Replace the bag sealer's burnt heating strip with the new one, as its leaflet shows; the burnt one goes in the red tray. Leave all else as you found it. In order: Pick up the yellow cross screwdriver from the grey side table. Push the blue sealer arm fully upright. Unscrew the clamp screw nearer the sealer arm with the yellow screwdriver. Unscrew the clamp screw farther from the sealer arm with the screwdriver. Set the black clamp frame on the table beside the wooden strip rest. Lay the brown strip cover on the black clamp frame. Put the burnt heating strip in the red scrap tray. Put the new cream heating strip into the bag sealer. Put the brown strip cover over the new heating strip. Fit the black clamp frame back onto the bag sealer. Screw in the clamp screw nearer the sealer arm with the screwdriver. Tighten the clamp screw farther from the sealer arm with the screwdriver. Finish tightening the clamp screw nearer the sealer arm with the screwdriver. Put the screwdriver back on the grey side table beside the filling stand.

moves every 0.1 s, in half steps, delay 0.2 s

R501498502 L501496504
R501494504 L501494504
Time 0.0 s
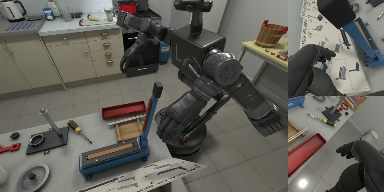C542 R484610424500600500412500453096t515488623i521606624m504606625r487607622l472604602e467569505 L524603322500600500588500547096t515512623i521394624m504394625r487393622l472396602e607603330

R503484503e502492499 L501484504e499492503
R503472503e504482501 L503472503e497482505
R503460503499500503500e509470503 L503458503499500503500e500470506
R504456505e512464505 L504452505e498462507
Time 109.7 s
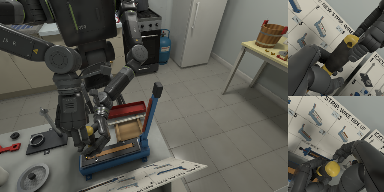C542 R452600316497599512498512401059t515510624i523583626m506584626r490540566l479539560e383521348 L447620309444517419418500557009t515465624i524442625m507442625r490460566l478461560e489593428

R498498507496624495500e574526508
R498498507496624495500
R501498508496624493500e564532511
R501500508496602495500e552526511
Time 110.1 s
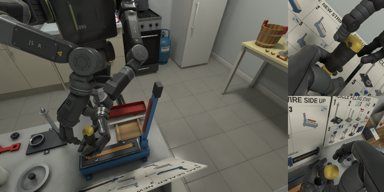C542 R452600315509599506424510435059t515510624i523583626m506584626r490540566l479539560e397525350 L447620309444517419418500557009t515465624i524442625m507442625r490460566l478461560e489593428

R500498506497556499500e528514508
R499496504
hold
hold
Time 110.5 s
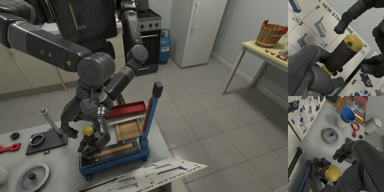C542 R452600316512599497402512487059t515510624i523583626m506584626r490540566l479539560e403528351 L447621309444517419418500557009t515465624i524442625m507442625r490460566l478461560e489593428

hold
R506504500501502502500t500502500i501499500m500497500
R511510501500506506500t500505500i501497500m500494500
R509516501
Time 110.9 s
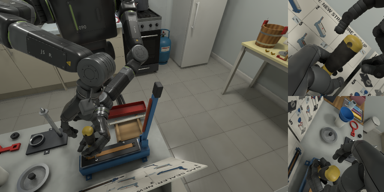C542 R453600316512599497402511487058t515510624i523583626m506583626r490540566l479539560e404529352 L447620309444517419418500557009t515465624i524442625m507442625r490460566l478461560e489593428

R505516503501500502500t500505500i500496500m500494500
R500514500t500504500i500495500m500494500
R499510503t500504500i500494500m500494500
R497506503500498500500t500504500i500494500m500494500
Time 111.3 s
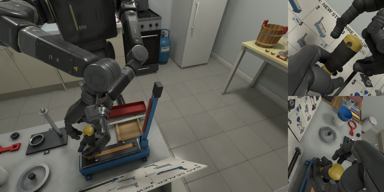C542 R454604316510600498401509488048t515515624i524579626m506577626r490540566l479539560e407532352 L447620309444517419417500557009t515465624i524442625m507442625r490460566l478461560e489593428

R499502503t500504500i500493500m500494500
Rt500504500i500493500m500494500
R501498502500490500500t500504500i500493500m500494500
R496498501504450499500t500505500i500493499m500497499
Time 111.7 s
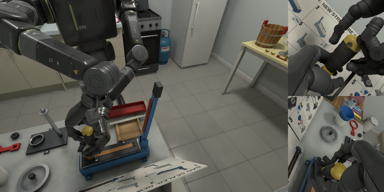C542 R453605315510600498401509487035t515520624i524571626m506569626r490540566l479539560e407532352 L447620309444517419418500557009t515465624i524442625m507442625r490460566l478461560e489593428

R492498496508406498500t500501500i500493499m500500499e445468484
R488498495508382498500t500503499i499497499m500497499
R488498495508374498500t500509498i499496499m500495499r500500499l500500499
R493500498506374498500t501516497i499494499m500492498r500500497l501500497e414478487
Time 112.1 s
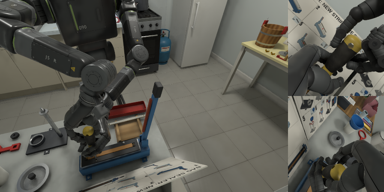C542 R452605315509599507421512439030t515521625i524565626m506566625r490540566l479539560e397527350 L447620309444517419418500557009t515465624i524442625m507442625r490460566l478461560e489593428

R498500501504374501500t501517496i499493498
R503500503503374501500m500492497r500500497l501501497
R503500503503376501500i499493498r500500497l501500497e430500497
R503500503503384501500t501515497l500500498
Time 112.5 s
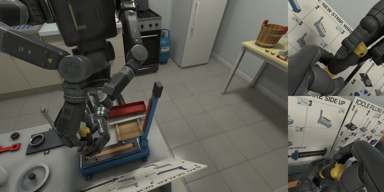C542 R451605314499599515496515401027t515523624i524565625m506565625r490540563l479539556e380524347 L447620309444517419418500557009t515465624i524442625m507442625r490460566l478461560e489593428

R501500504503392501500r500500497l500500498
R502500506503398501500
R501500504503406501500r500501497l500501498
R501500504503410501500
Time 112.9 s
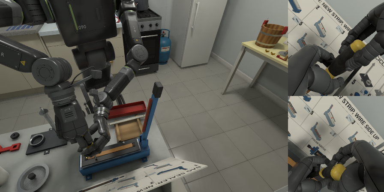C542 R451605315487599510566516426027t515522624i524565625m506564625r490540560l479539554e370526347 L447620309444517419418500557009t515465625i524442625m507442625r490460566l478461560e489593428

R503500503503410501500
R501500504501410502500r500501498l500501499
R499500504501410504500 Lt500499500
R500500506503402503500
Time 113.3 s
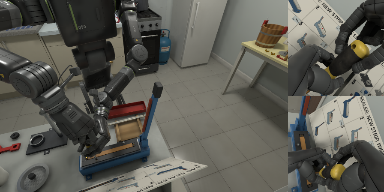C542 R451605314482598503594518471027t515522624i524565625m506564625r490541558l479540552e367533346 L447620309444517419418500557009t515465625i524442625m507442625r490460566l478461560e489593428

R500500506503394503500r499501499l500501499
R500500506503386503500e567530500
R498500507501380504500
R498500507503374503500
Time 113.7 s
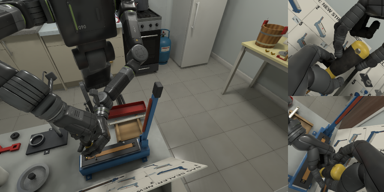C542 R451605314483598491591519537027t515522624i524565625m506564625r490542556l478542551e376541346 L447620309444517419417500557009t515465625i524442625m507442625r490460566l478461560e489593428

R497500505504374505500e610508516
R497500505502374506500
R497498503499374504500
R497498505501408504500
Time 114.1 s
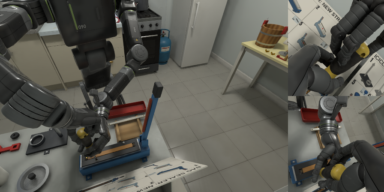C542 R451605314494598482531519593027t515522624i524564625m506564625r490542556l478542551e395543348 L447621309444517419418500557008t515465625i524442625m507442625r490460566l478461560e489593428

R499498503501454504500
hold
hold
hold
